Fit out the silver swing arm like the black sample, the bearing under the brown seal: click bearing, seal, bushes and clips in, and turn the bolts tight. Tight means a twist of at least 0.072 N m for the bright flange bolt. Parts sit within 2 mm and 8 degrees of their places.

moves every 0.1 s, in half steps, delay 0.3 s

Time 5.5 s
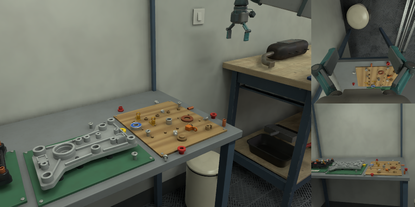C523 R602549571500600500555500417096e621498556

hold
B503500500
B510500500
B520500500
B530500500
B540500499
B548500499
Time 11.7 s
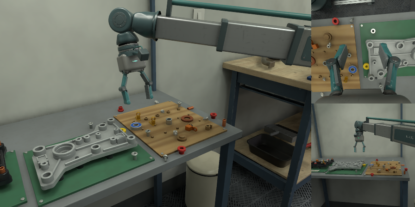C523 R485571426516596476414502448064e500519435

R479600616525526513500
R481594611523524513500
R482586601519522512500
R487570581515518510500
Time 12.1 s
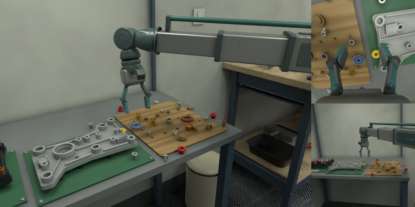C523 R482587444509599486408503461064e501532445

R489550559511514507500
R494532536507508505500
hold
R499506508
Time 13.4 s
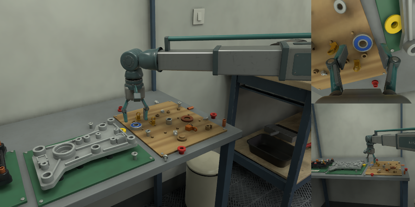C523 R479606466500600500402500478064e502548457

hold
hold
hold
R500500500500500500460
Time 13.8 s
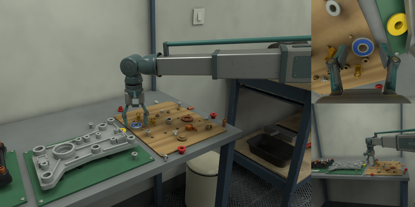C523 R479611466501600500401501483064e502552457

R500500500500500500460
R500500500500500500460
R500500500500500500460
R500500500500500500460
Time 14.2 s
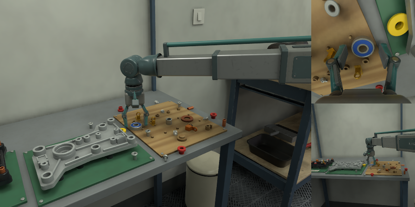C523 R479612466500600500401500484059e502553457

R500500500500500500490
R500500500500500500490
R500500500500500500490
hold
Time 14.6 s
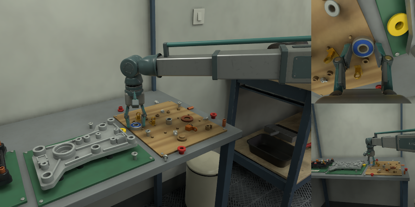C523 R479612466500600500401500484046e502553457

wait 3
R500486498
R498466496
R488432484
R472406467500498500500
R445406435
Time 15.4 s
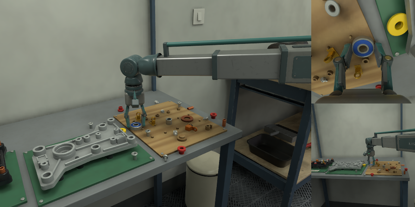C523 R479611466500600500401500484046e502552457

R420422406500496500500
R401452384500496500500
R392474373500494500500
R388490368
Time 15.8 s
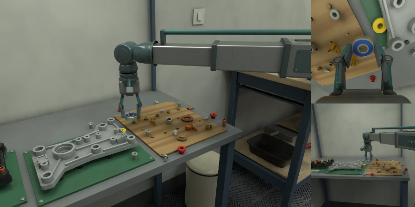C523 R473597460500600500401500483046e498542453

R387496366500494500500
R387500366
R388502368500496502500
R394506375498496502500
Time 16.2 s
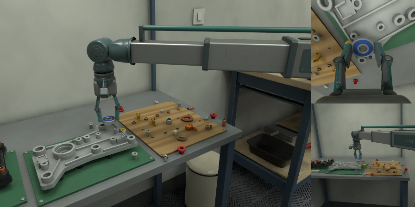C523 R456593440501600501402501480046e482536437

R404510386498496502500
R427516413498496500500
R451520440
R475516469
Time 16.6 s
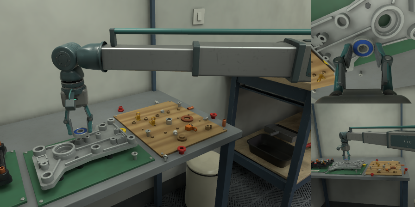C523 R437593419500600501403500478046e464536418

hold
hold
hold
hold
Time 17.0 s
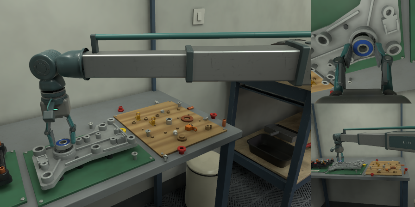C523 R429596409501600500403501476046e454539408

R500506502
R500514502500500502500
R500520502
R500520502
hold
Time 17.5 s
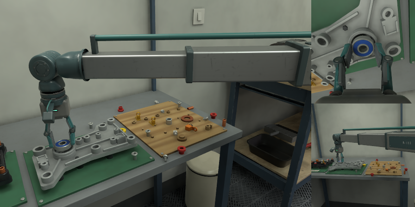C523 R429597409500600500403500476046e454539408

hold
R500502500
hold
hold
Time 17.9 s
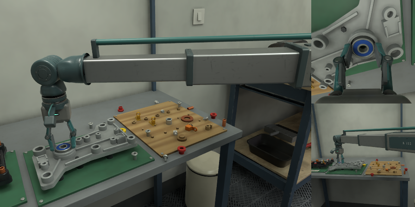C523 R429600409500600500403500476046e454542408

R500502500500500500511
hold
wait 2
R500498500
R500494500
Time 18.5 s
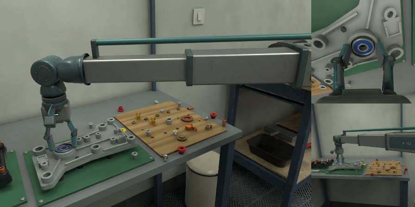C523 R429600409500600500403500476057e454542408

R500492498
R500492498
hold
R500498500500500500460
R500500500500500500460
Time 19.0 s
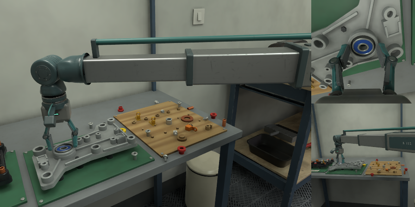C523 R429599409500600500403500476057e454542408

R500500500500500500460
R500500500500500500467
hold
hold
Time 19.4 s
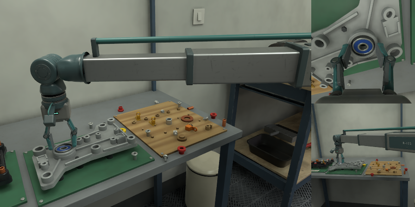C523 R429599409500600500403500476047e454541408

hold
R500508500
R500516500
R500522500
R500524502
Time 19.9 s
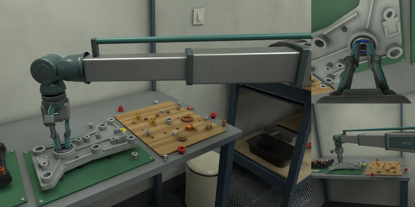C523 R429599409500600500403500476015e454541408

R500526502
hold
hold
R500514500
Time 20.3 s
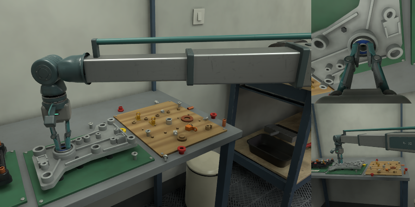C523 R429599409499600500403499476015e454542408

R500500500
R500486500
R500476500
R500474500
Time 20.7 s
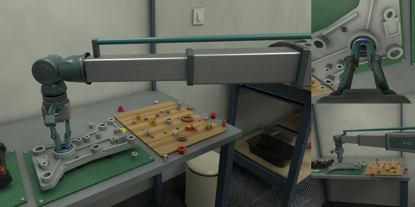C523 R429599409499600499403499476014e454542408

hold
hold
hold
R500500500500490500500
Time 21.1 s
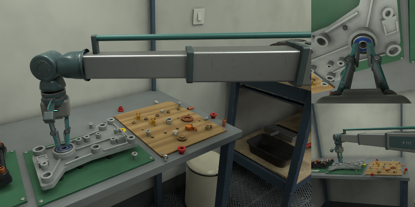C523 R429596409500600500403500476015e454539408

R500502500500476500500
R500502500500452500500
R500504500500430500500
R500504500502412500500
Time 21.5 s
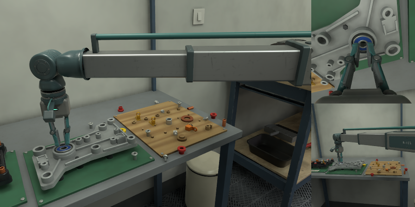C523 R429596409500600500404500472015e454539408

R500504500502400500500
R500504500500394500500
R500504500500392498500
R500504500500394498500
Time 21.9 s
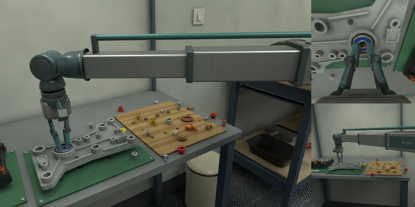C523 R429596409500600500421500439014e454539408

R500504500500400500500
R502504500500416500500
R502504500500438500500
R500506500500462500500
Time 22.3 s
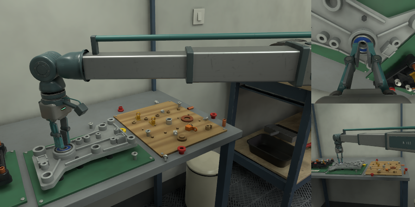C523 R429597409500600500469500405014e454540408

R500510500
R500510500
R500510500
R500506498
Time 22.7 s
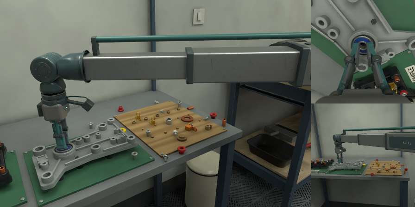C523 R429598409500600500503500400014e454540408

hold
R498504496
R498504496
hold
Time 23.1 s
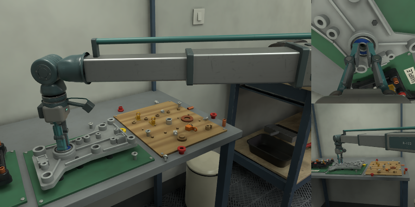C523 R429599409500600500504500400014e454542408

hold
R498504498
hold
hold
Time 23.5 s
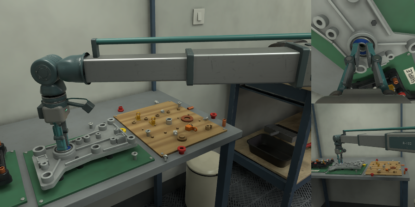C523 R429599409500600500504500400014e454542407

R498510502
R500516504
R500522504
R498526504
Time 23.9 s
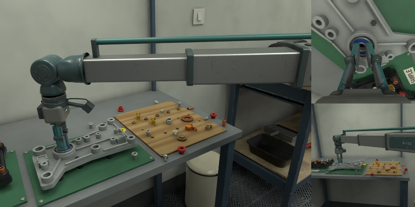C523 R429599408500600500504500400014e454542407

hold
R498526502
hold
R500508500
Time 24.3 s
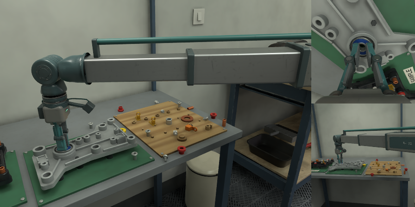C523 R429601409500600500504500400014e454544408

hold
hold
R500516500
R500524500
R500534500
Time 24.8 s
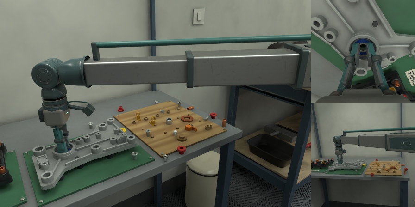C523 R429602409500600500504500400014e454544408

R500540500
R500542500
hold
R500534500500500498497
R500526500500500498508
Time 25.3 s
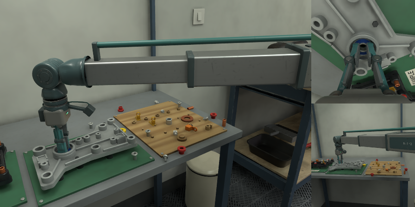C523 R429602409499600500504500400015e454545408

R500516500
R500510500
R500508500500500498490
R500508500500500498510
hold
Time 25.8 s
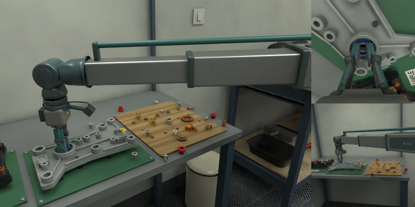C523 R429602409499600500504500400014e454544408

R500508500500500500505
hold
hold
hold
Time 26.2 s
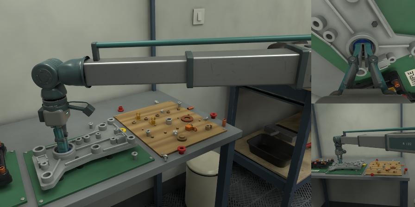C523 R429602409500600500504500400001e454544408

hold
R500492502
R500474502500502498540
R507438507500504498540
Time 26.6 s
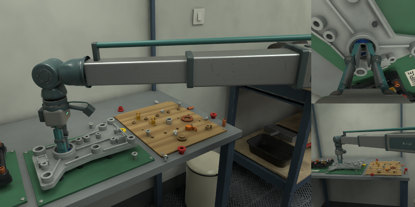C523 R429602409499600500504500400013e454544407

R522406517500508500540
R556402541500516500540
R589422567500524500533
R617458586500532500500
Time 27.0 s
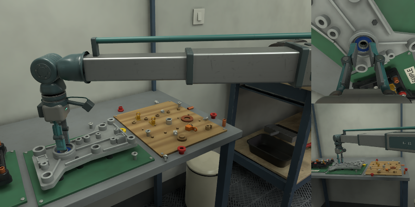C523 R430596409500600500503500400030e454541408

R630492597500538500500
R633514600500540500500
R635524602500540500500
R635528602500538500500
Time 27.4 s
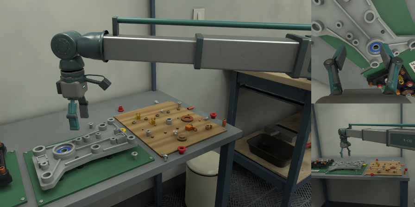C523 R447585422500600500487500401069e472529419

R635528600500538500500
R635530600500540500500
R635530600500540498500
R635530602500540498500
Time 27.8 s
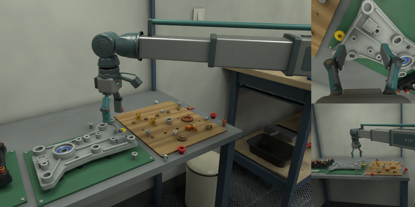C523 R466588436499600500468500405069e488531430

R635528602502538498500
R635528602502538500500
R635528600502538500500
R635530600500540500500
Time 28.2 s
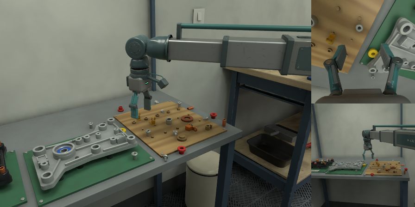C523 R488593453500600500447500415069e510536443

R633530600500540500500
R626532595500536500500
R613534583500532498500
R585536562500524498500
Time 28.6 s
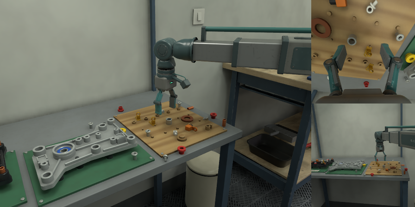C523 R511598469499600500430500429069e531540457

R558532541502516498500
R530522522
R513512510502504500500
R504504504500502500500
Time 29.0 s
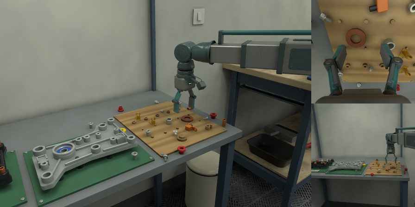C523 R529604482500600500418500443069e550545469

hold
hold
hold
R500512498500504500500
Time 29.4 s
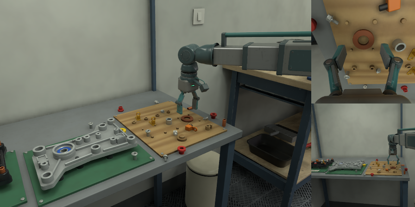C523 R531605484500600501417500444069e552547470

R500524496500510500500
R500538496500512498500
R500542496500514498500
R500536498
R500526500
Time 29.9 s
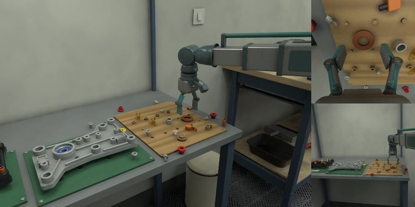C523 R531607484500600500416500446069e552548470

hold
hold
hold
R500500500500500502460
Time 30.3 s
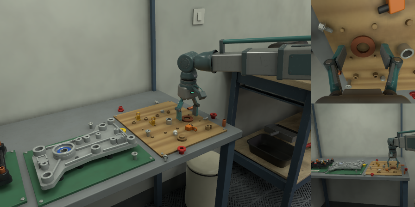C523 R531613483501600500413501451069e551553469

R500500500500500502460
R500500500500500500460
hold
R500500500500500500460
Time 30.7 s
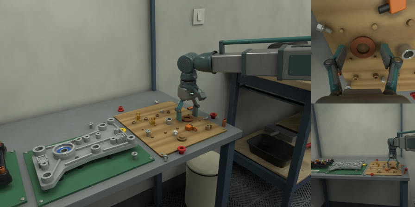C523 R531613483500600500413500451069e551553470

R500500500500500500460
R500500500500500500490
R500500500500500500490
R500500500500500500490
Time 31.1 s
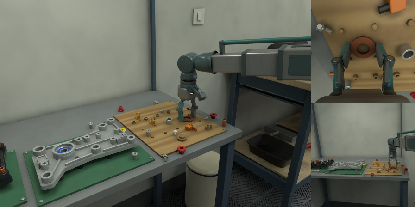C523 R531613483500600500413500451051e551553470

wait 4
R500488498
R496472496
R480446484
R457428469
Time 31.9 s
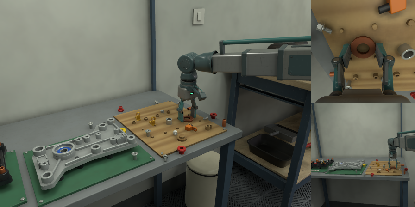C523 R531613483500600500413500451050e552553470

R426430445500498500500
R400444426
R381464412498496500500
R372478405
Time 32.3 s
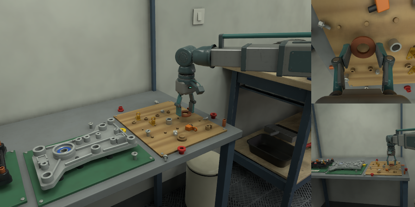C523 R527605480500600501413500451050e549548468

R370488403
R369492400500498500500
R369494400500496500500
R369494400
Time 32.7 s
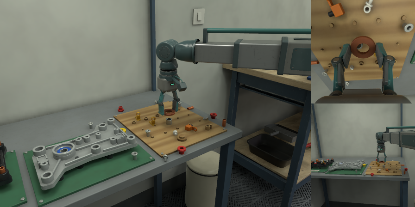C523 R508598466501600500414501450050e533541458

R368492402500496502500
R370492403
R370492403500496502500
R370494403
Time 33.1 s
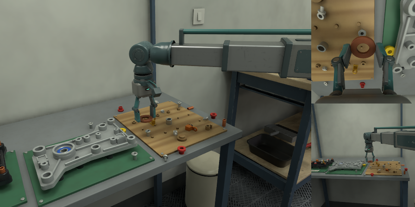C523 R486597450501600500414501448050e512540445

R368494402
R368494402498498500500
R369494400498496500500
R370494403
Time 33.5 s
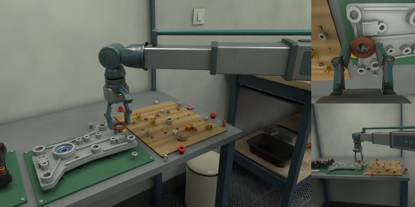C523 R465596435501600501415501447050e492539431

R378500407
R391504419500498502500
R419512438500498502500
R446516460
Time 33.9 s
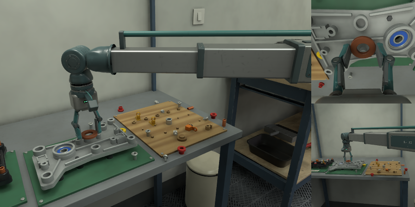C523 R441595417501600500416501445050e465538415

R472514479
R489508491
hold
hold
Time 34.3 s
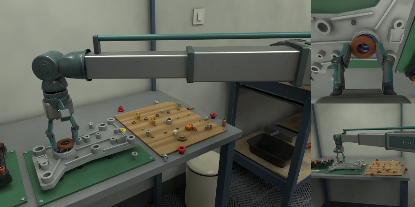C523 R429597409500600500417500444050e454540408

hold
R500504502
R500510502
R500514502
R500514502
hold
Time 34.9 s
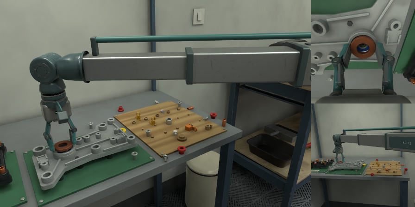C523 R429598409500600500417500444050e454541407

hold
hold
R502504500500500500512
hold
